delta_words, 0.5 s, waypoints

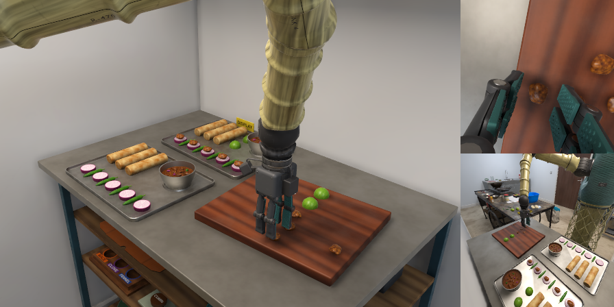R 97 571 825, 0 100 -1, 69 0 72, 45. Base. Camera 639, 0 43 90, 100 0 0

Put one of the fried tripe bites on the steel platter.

R right 1 down 25 tipaway 0 B500500500
